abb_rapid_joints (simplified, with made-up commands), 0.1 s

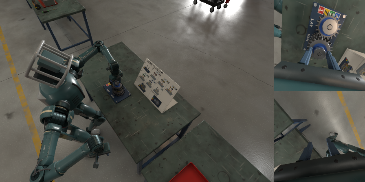R joints 137 88 -117 116 -80 107 106, 335 -417 244, 0 0 -100, -98 -22 0, 47. L joints 92 56 -90 121 -87 92 -166, 384 213 153, -1 0 -100, 78 63 -1, 47. Torso joints 330. Base. Camera 537 -678 1213, 1 60 -80, 100 -3 -1
T_ROB_R: MoveAbsJ [136.8,88.0,-117.0,115.9,-79.8,107.3,106.4], v10, fine, tool0;
T_ROB_R: g_MoveTo 47.1;
T_ROB_L: MoveAbsJ [92.4,56.2,-89.6,120.8,-87.1,91.6,-166.4], v10, fine, tool0;
T_ROB_L: g_MoveTo 47.1;
Set_torso [330.4];
Set_base [0.0,0.0,0.0];

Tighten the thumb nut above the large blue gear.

T_ROB_L: MoveAbsJ [92.3,56.0,-89.6,120.6,-87.2,91.8,-158.6], v10, fine, tool0;
Set_base [0.1,-0.2,0.0];
